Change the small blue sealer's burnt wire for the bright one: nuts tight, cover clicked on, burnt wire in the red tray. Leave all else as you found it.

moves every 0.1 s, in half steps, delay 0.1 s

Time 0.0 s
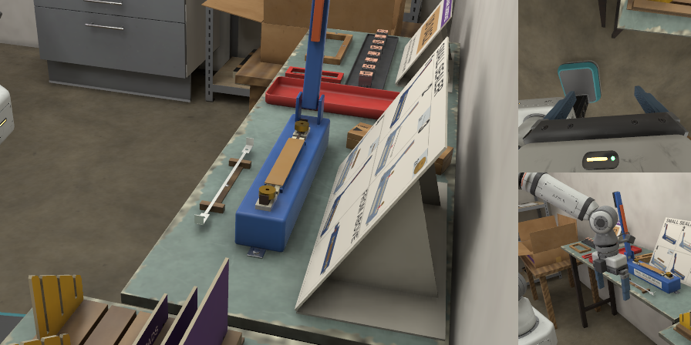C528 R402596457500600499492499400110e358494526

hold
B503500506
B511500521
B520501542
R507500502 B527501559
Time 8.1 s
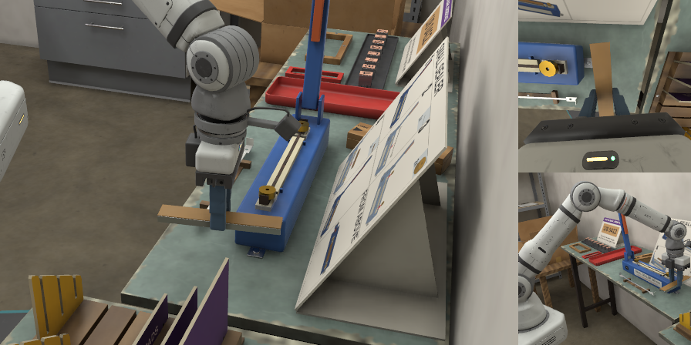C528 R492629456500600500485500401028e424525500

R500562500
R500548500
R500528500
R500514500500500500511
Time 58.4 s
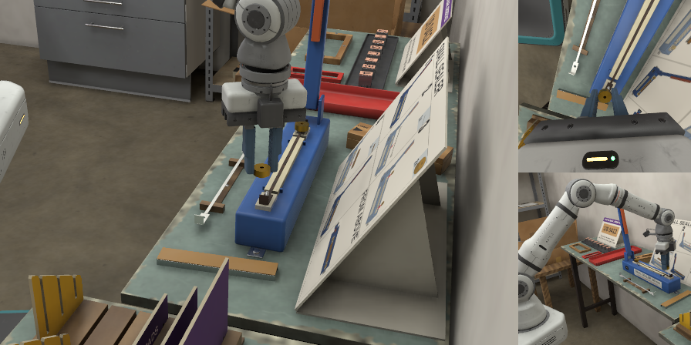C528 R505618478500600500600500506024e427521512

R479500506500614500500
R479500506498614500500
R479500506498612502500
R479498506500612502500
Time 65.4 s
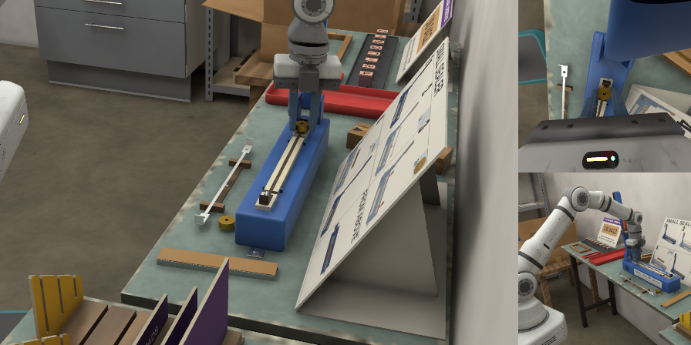C528 R525627536499600500597500523024e441530538

R502500498500482498506
R500500498500568498500
R496500499500620500500
R494498501498630500500
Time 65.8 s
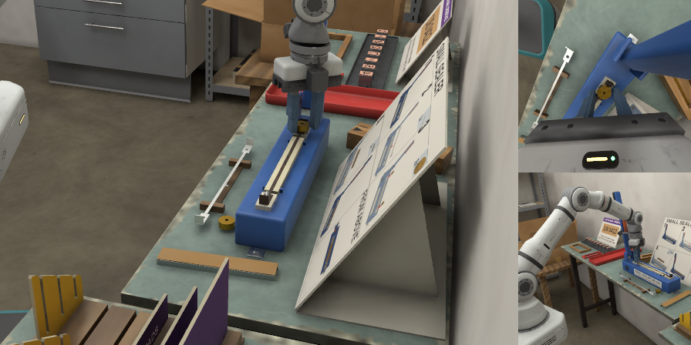C528 R525627536500600500598500520030e441530538

R494498501498630500500
R494500503500630500500
R494500503500630500500
R496500503500614502490
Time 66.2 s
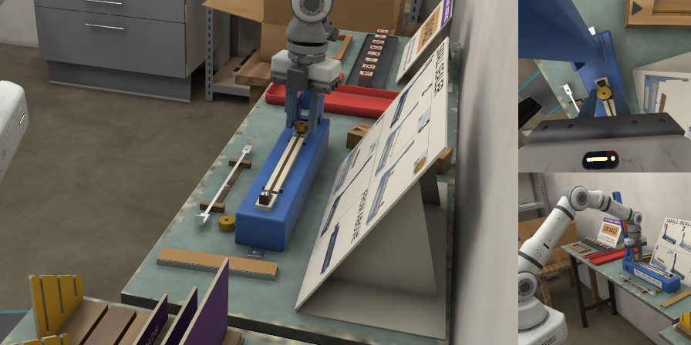C528 R524627536500600500577500437030e440529538

R500498500500532500500
R502500498500438500500
R503500495500382500500
R506500497500370500500
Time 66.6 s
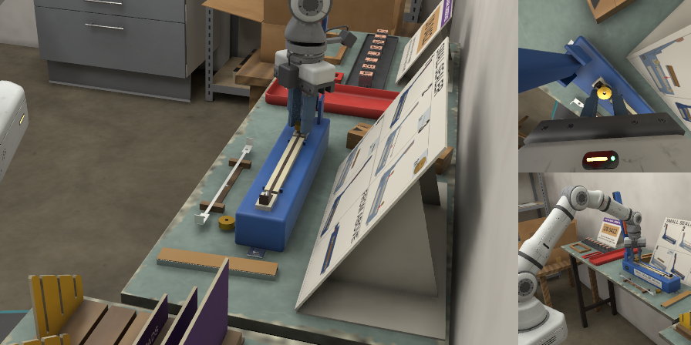C528 R524627536500600500574500433024e440529538

R506500497502370500500
R506500499502370500500
R506500501502370500500
R506500501500386498510
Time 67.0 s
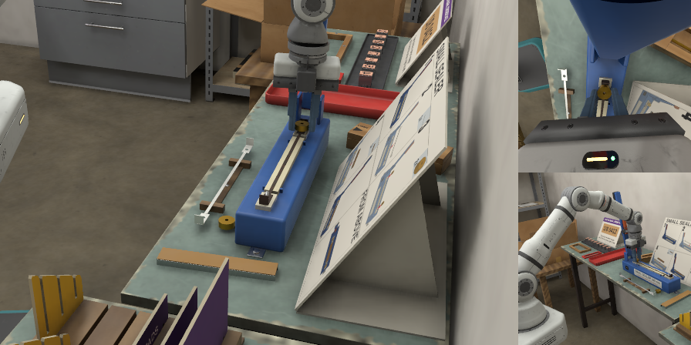C528 R525627536500600500600500505024e441530538

R502500500500468498505
R500500498500560500500
R496500499500618500500
R494500501500630500500
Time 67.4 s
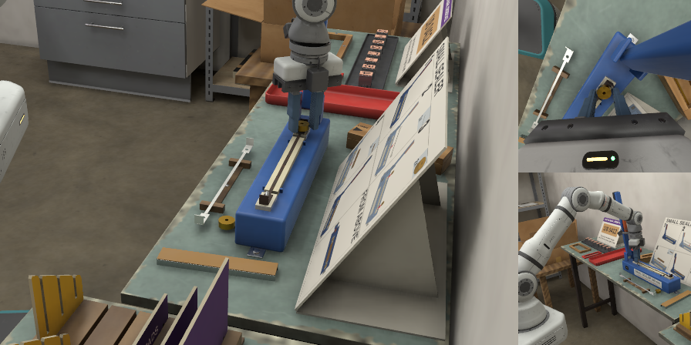C528 R525627536500600500595500531029e441530538

R492498501498630500500
R494498501498630500500
R496500503500630500500
R497500505500614500490
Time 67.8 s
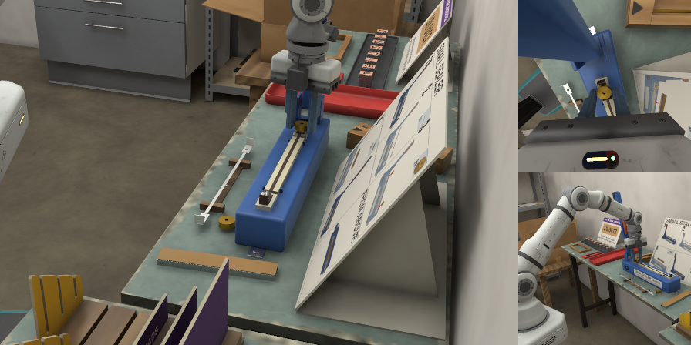C528 R524627536500600500584500446029e440529538

R498500502500532500500
R502498498500440500500
R503498495500382500500
R505498495500370500500
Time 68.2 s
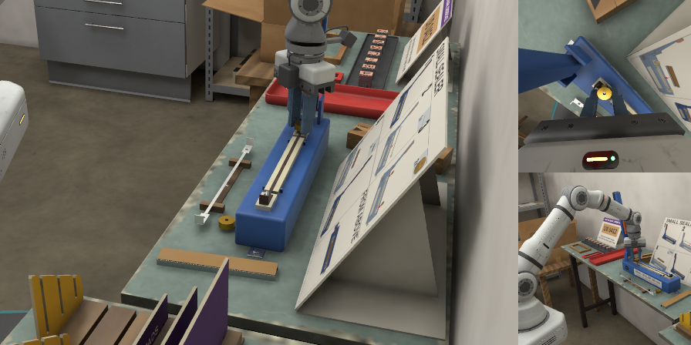C528 R524627536500600500566500425025e440529538

R506498497500368500500
R506498499502370500500
R506498499502370500500
R506498501502378500500
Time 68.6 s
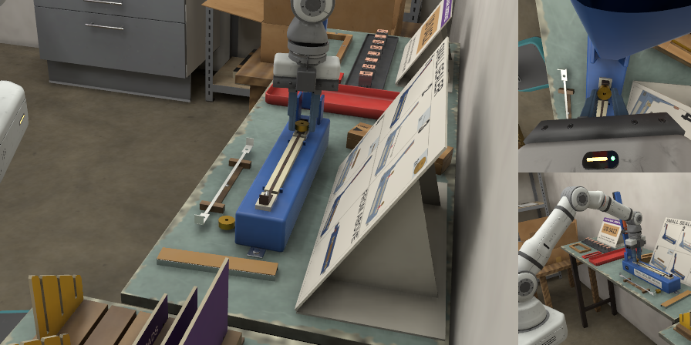C528 R525627536500600500600500505024e441530538

R504498499500418498500
hold
hold
hold
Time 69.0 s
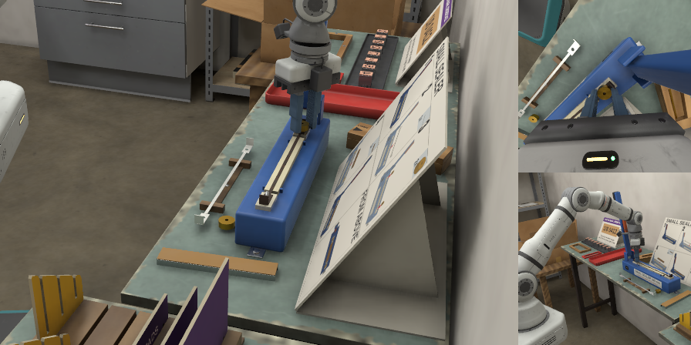C528 R525627536500600500581500559024e441530538

R500498498500550500510
R498498498500600500505
R496498499498630500500
R496498499498632500500
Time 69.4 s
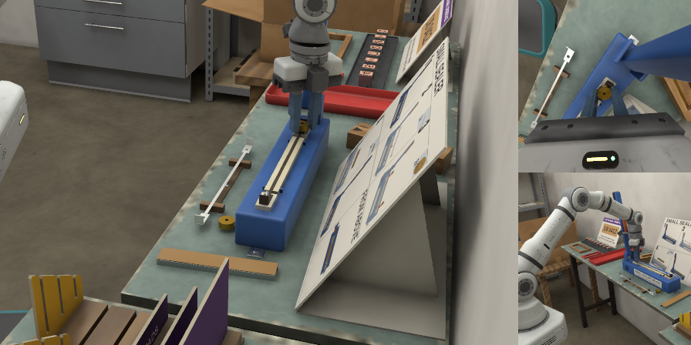C528 R525627536500600500595500532024e441530538

R494500501498630500500
R494500501500630500500
R494500503500630500500
R496500503500614500490
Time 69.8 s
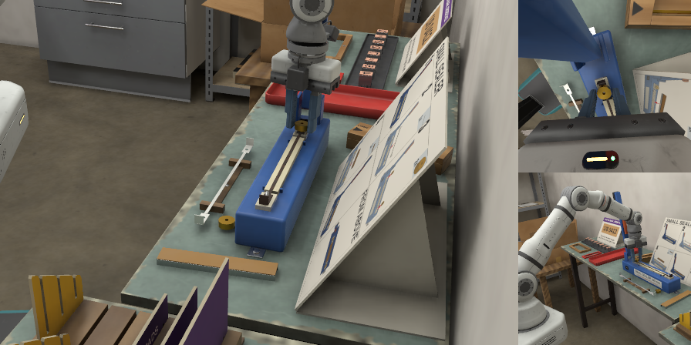C528 R524627536500600500577500437029e440529538

R498500502500532500500
R502500498500440500500
R504500497500382500500
R506498497500370500500
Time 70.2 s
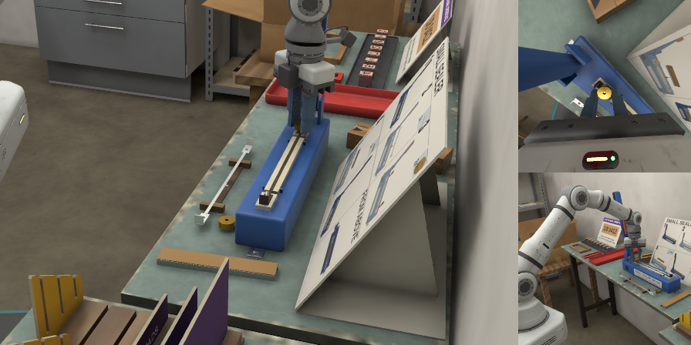C528 R524627536500600500566500425025e440529538

R506500499500370500500
R506500499502370500500
R506500501502370500500
R506500501502386498510
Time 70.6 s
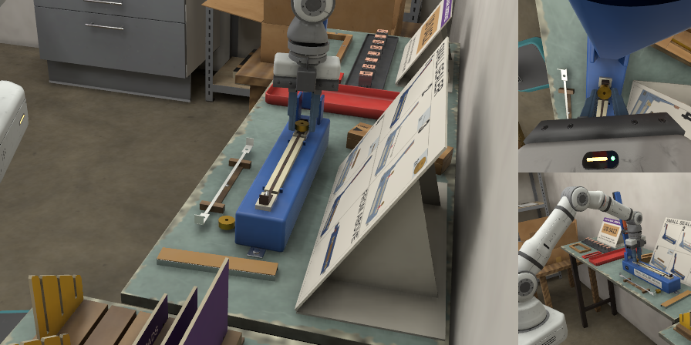C528 R525627536500600500600500505024e441530538

R502498502500468498505
R498498500500560500500
R496498499498618500500
R494500499498630500500
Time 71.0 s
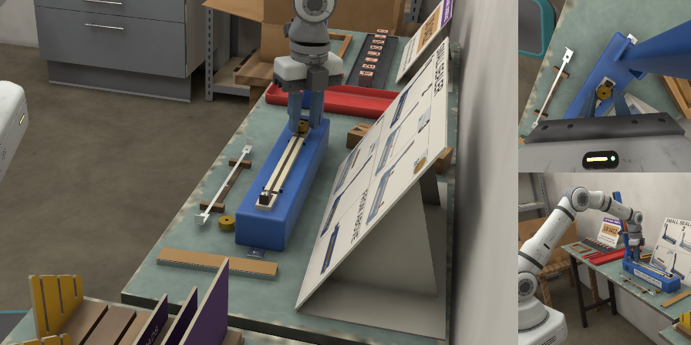C528 R525627536500600500595500531029e441530538

R494500501498630500500
R494500503500630500500
R494500503500630500500
R496500503500614500490
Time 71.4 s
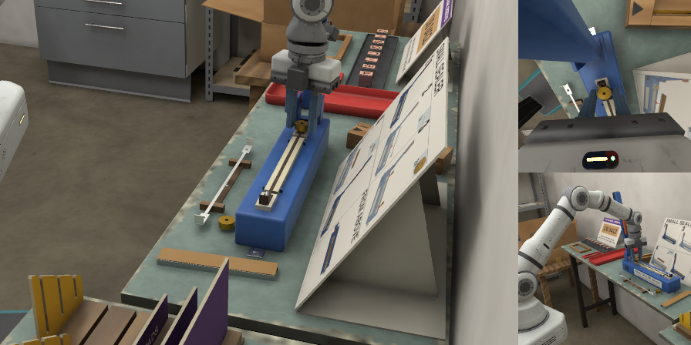C528 R524627536500600500584500446029e440529538

R498500500500532500500
R502498498500440500500
R503498495500382500500
R504498497500370500500
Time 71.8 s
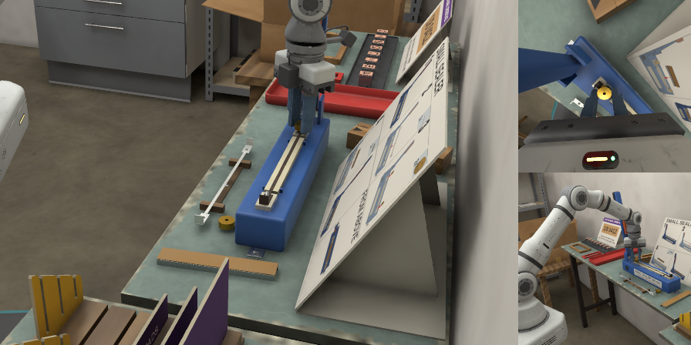C528 R524627536500600500566500425024e440529538

R506498497502370500500
R506498499502370500500
R506498499502370500500
R506498501500386498510
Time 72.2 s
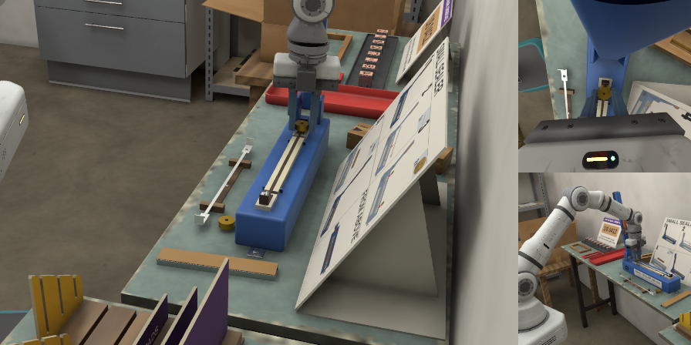C528 R525627536500600500599500516024e441530538

R502498500500468498506
R498498498500560500500
R494500499500618500500
R494500499498630500500
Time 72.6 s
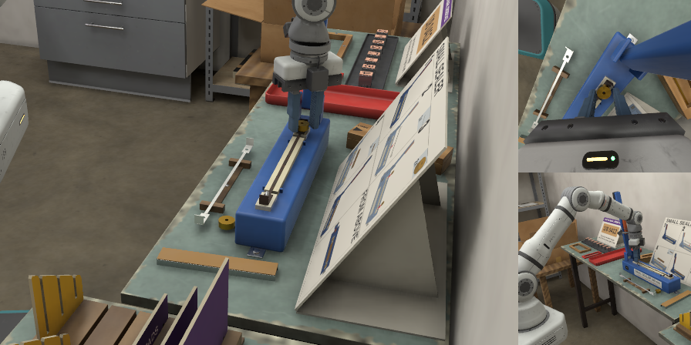C528 R525627536500600500595500531030e441530538

R494500501498630500500
R494500503500630502500
R497500505500630500500
R496500503500614500489
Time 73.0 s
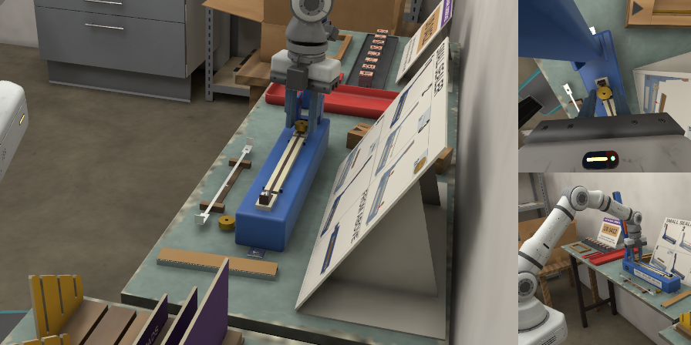C528 R524627536500600500584500446030e440529538

R498500500500532500500
R502498498500440500500
R504498497500382500500
R504500497500370500500
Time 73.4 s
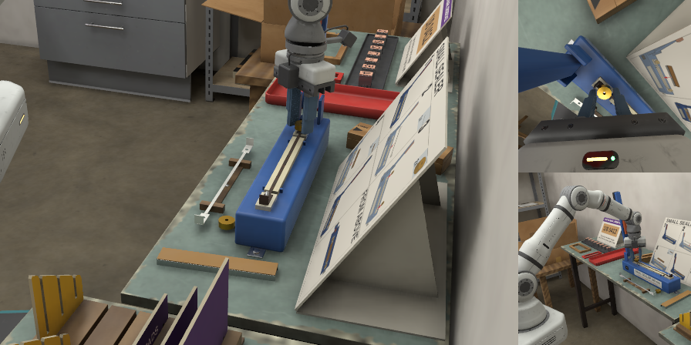C528 R524627536500600500566500425030e440529538

R504500497502370500500
R506500499502370500500
R506500499500370500500
R506500501500378498500
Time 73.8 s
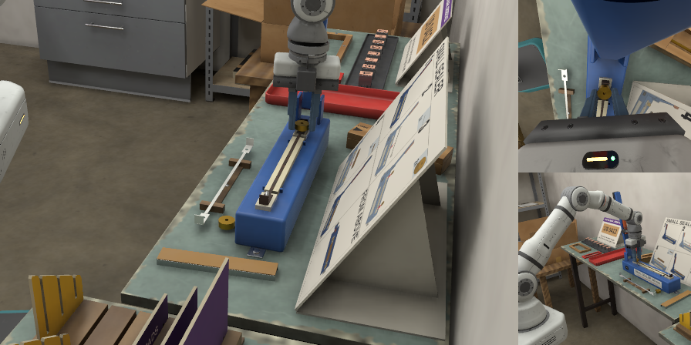C528 R525627536500600501600500505025e441530538

R504500499500420498500
R502500500500466498500
R502500500
hold
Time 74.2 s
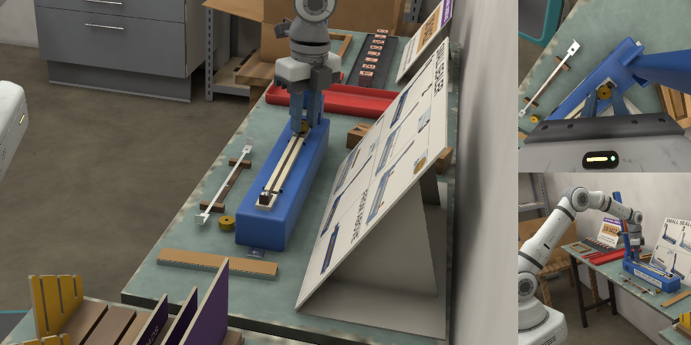C528 R525627536500600500581500559025e441530538

R502500500500500500500
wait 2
R500500498500550500510
R498500498500600500505
R496500499500630500500
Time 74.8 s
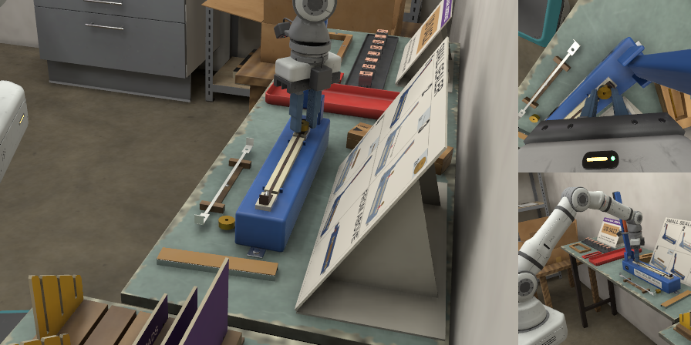C528 R525627536500600500586500551025e441530538

R494500499498632500500
R494500501498630500500
R494498503498630500500
R494500503500630500500
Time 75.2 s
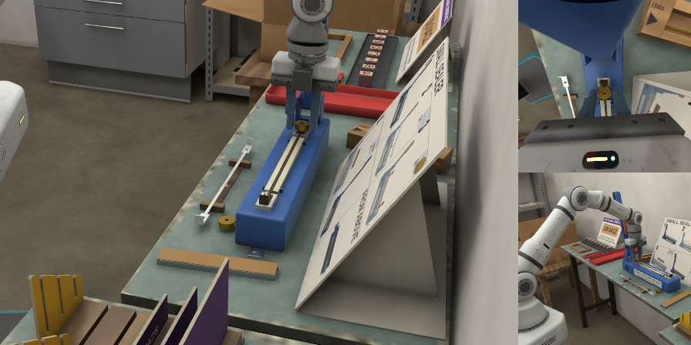C528 R524627536500600500590500456030e440529538

R496498503500614500490
R498500500500532500500
R502498498500440500500
R504498497502382500500
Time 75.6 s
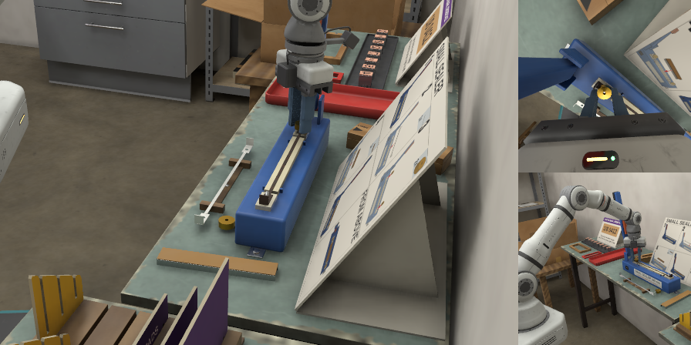C528 R524627536500600500553500415024e440529538

R504498497502370500500
R506498499500370500500
R506498499500370500500
R506498501500370500500
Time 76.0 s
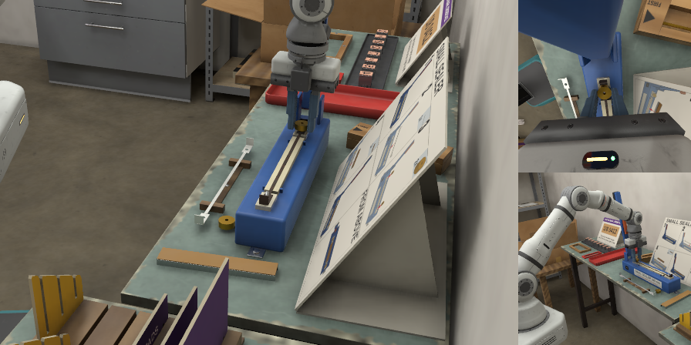C528 R525627536500600500600500493024e441530538

R504498501502386500510
R502498500502468500505
R498498498500560500500
R494500499498618500500
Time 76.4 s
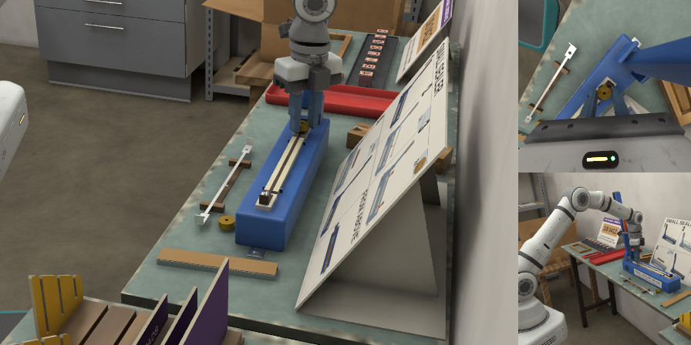C528 R525627536500600500588500547031e441530538

R494500501498630500500
R494500503500630500500
R494500503500630500500
R494500503500630500500
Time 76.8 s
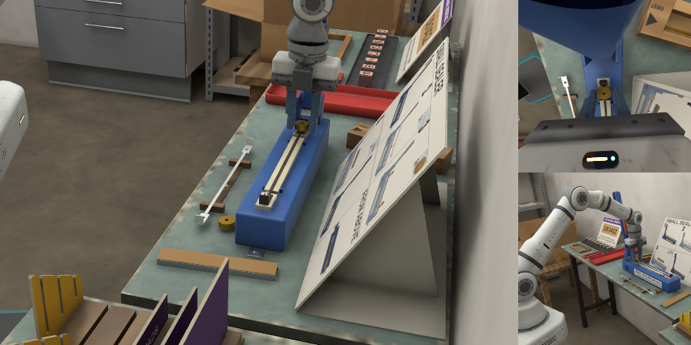C528 R524627536500600500594500466029e440529538

R496500503498614500490
R498498500500532500500
R502498498500440500500
R503498495502382500500
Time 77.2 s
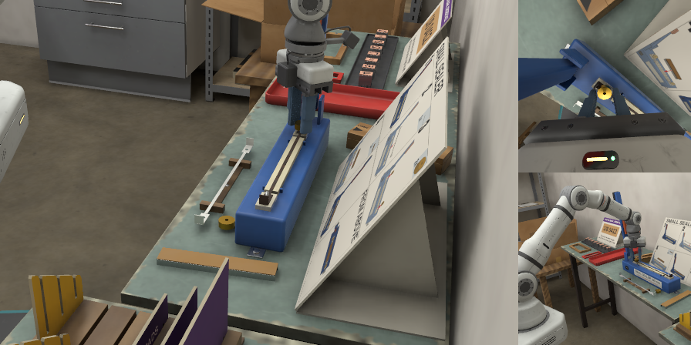C528 R524627536500600500553500415026e440529538

R504498497500370500500
R504498497500370500500
R506498499500370500500
R506498501502368500500
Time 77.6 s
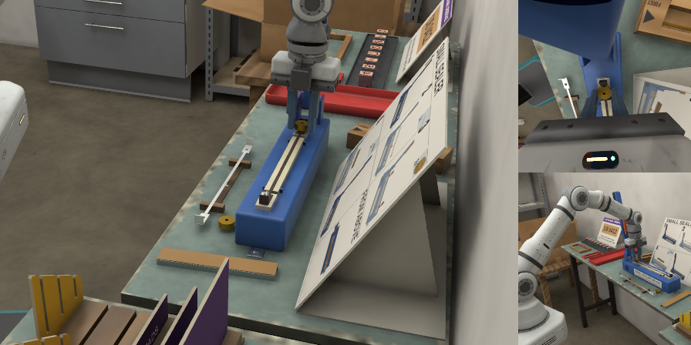C528 R525627536500600500600500493024e440530538

R504498501502386500510
R502498500500468500506
R498498498500562500500
R494500499500618500500
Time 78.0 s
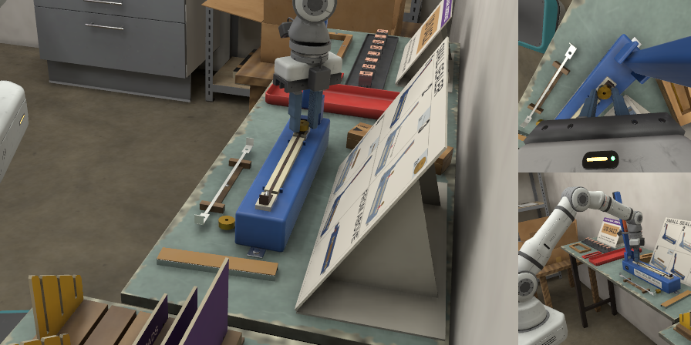C528 R525627536500600500588500547031e441530538

R494500499500630500500
R494500501498630500500
R494500503498630500500
R495500505500630500500
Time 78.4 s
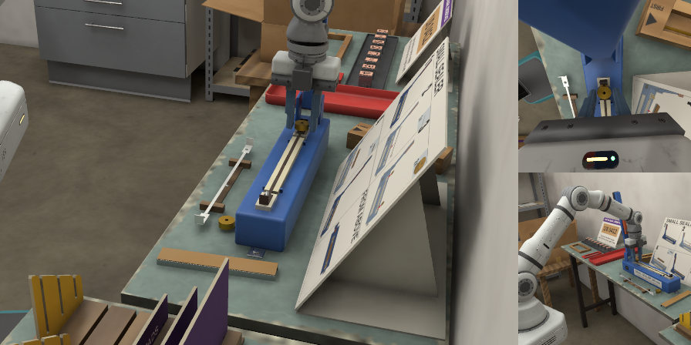C528 R524627536500600500594500466030e440529538

R497500505500614500490
R500498500500532502500
R502498498500438500500
R503500495502382500500
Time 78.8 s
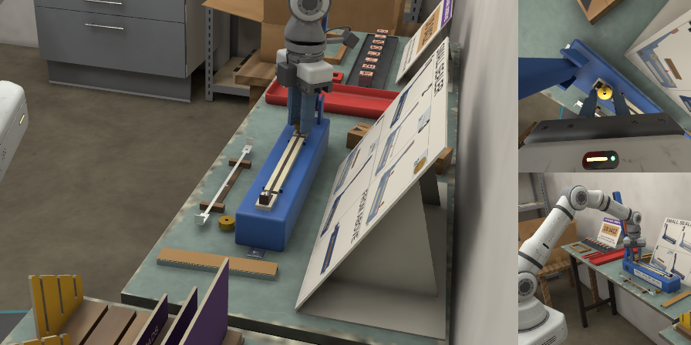C528 R524627536500600500558500419025e440529538

R504500497502370500500
R504500497500370500495
R506500499500370498500
R506500499500370498500
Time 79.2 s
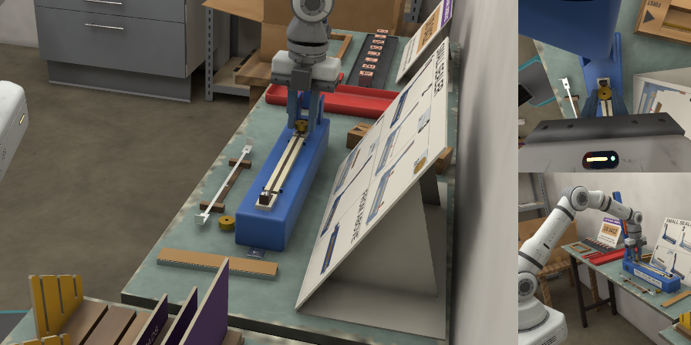C528 R524627536500600500598500482024e440529538

R504500501500378498500
R504500501500418500500
R502500500502464500500
hold
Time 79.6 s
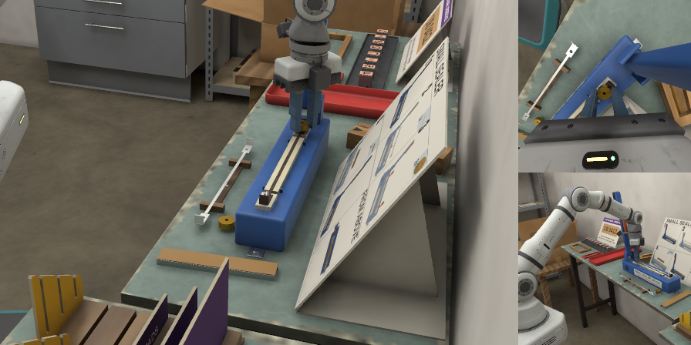C528 R525627536500600500581501559024e441530538

hold
hold
R500500498500550498510
R498500498498600500506
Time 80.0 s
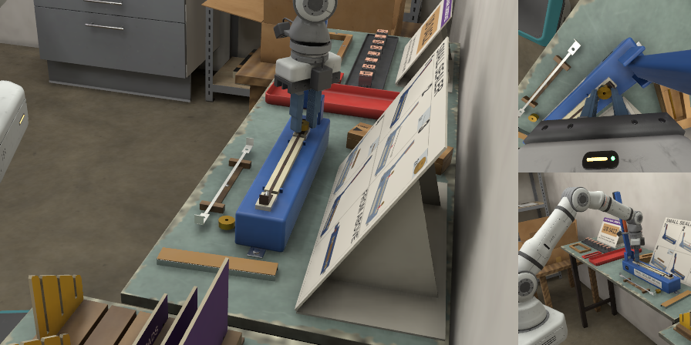C528 R525627536499600500581500558024e441530538

R496500499498630500500
R494500499498632500500
R492498501500630500500
R494498503500630500500
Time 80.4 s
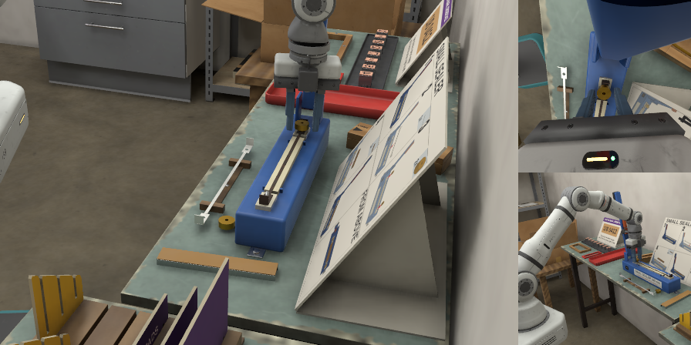C528 R525627536500600500599500487034e440530538

R496500503500630500500
R496500503498614500489
R498498500500532500500
R502498498500440500500
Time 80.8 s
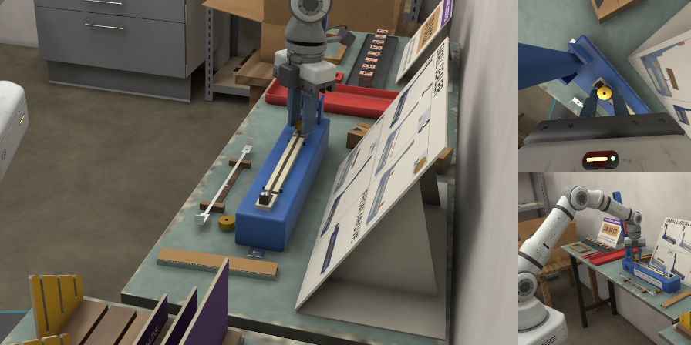C528 R524627536500600500555500416025e440529538

R504498497500382500500
R504498497500370500500
R504498499502370500500
R504498499502370500500
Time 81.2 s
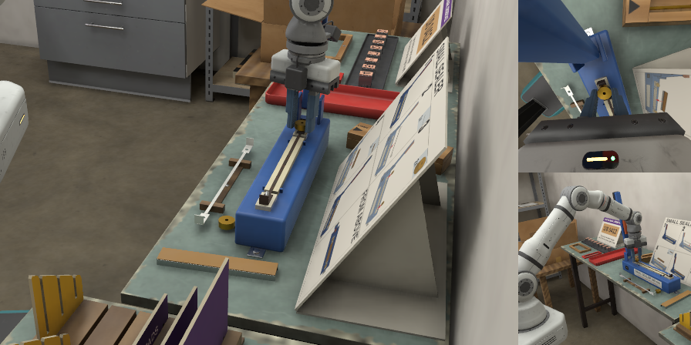C528 R524627536500600500592500461025e440529538

R504498501502370500500
R504498501500386500510
R502498500500468500505
R498498498500560500500
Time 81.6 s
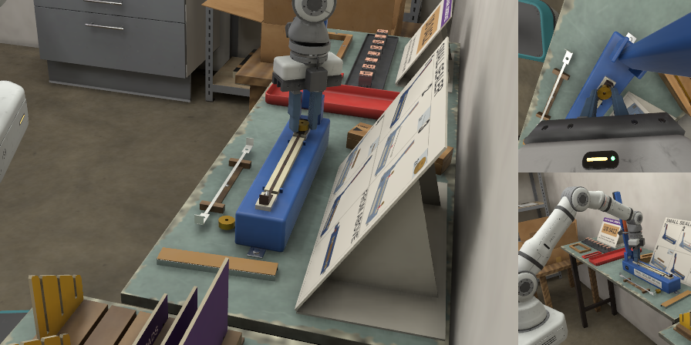C528 R525627536500600500590500544025e441530538

R494500499500618500500
R494500501500630500500
R494500501498630500500
R494498501498630500500
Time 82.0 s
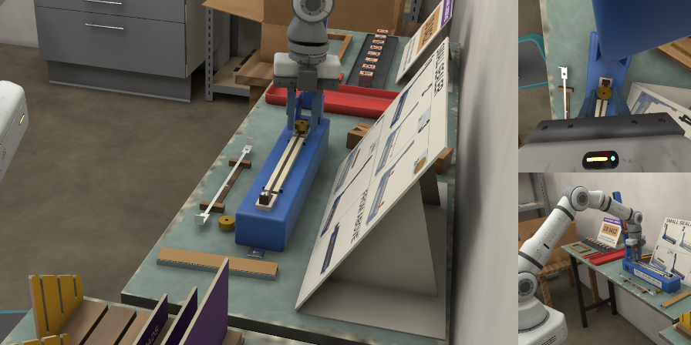C528 R525627536500600500599500487030e440529538

R494498503500630500500
R497498505500614500490
R498500502500532502500
R502500498500440500500
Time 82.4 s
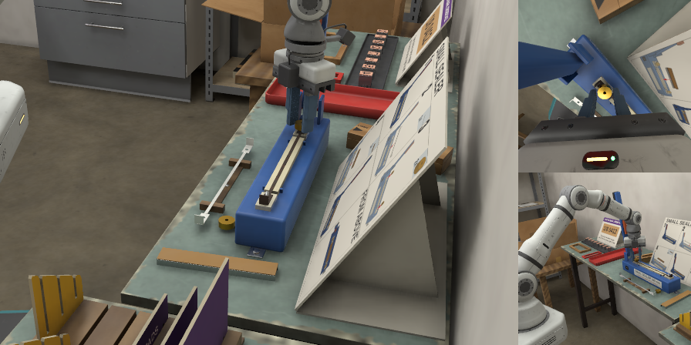C528 R524627536500600500550500413027e440529538

R504500497502382500500
R504500497502370500500
R504500499500368500500
R504500499500368498500
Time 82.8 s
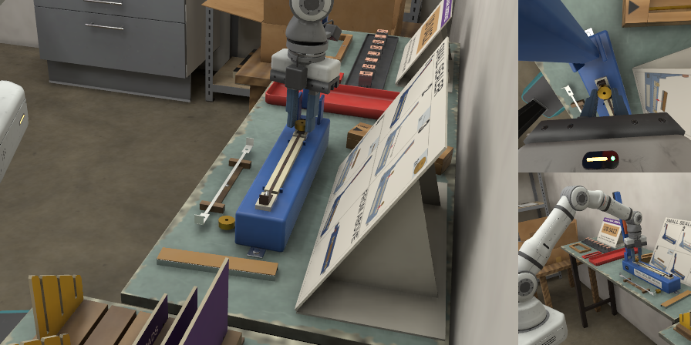C528 R524627536500600500592500461024e440529538

R504500501500370500500
R504500501502386500510
R502500500500468500505
R498500498500562500500
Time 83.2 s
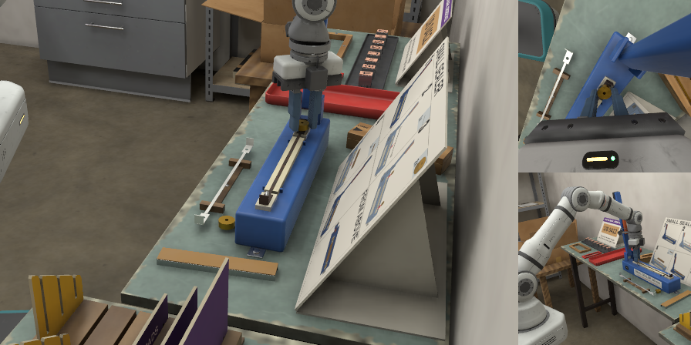C528 R525627536500600500587500550029e441530538

R494500499500618500500
R494498499500630500500
R494498501498630500500
R494500503498630500500
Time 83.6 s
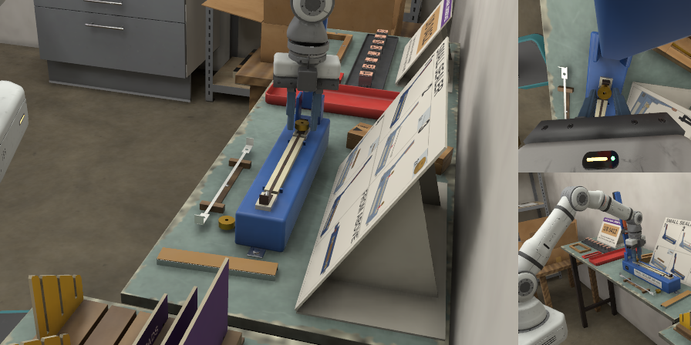C528 R524627536500600500599500487029e440529538

R495500505498630500500
R496498503500614500490
R500498500500532500500
R502500498502440500500
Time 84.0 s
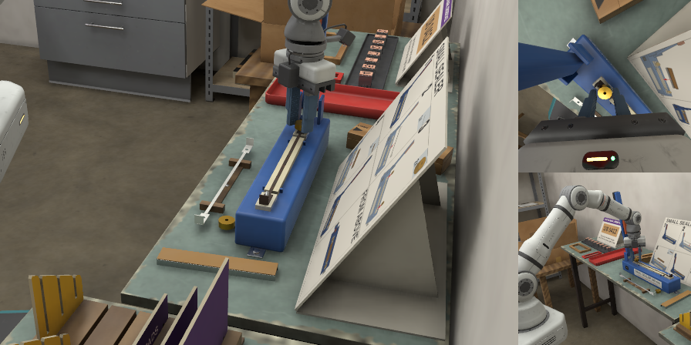C528 R524627536500600500550500413028e439529538

R504500497502382500500
R504500497500370500500
R506500499500368500500
R506500501500370500500
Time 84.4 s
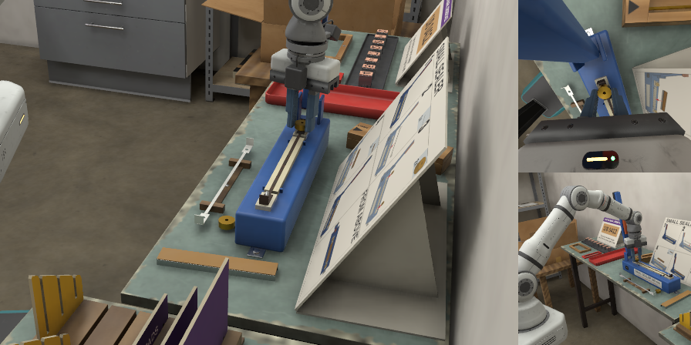C528 R524627536500600500596500471024e440529538

R504500501502370500500
R505500503502378500500
R502500502500418500500
hold
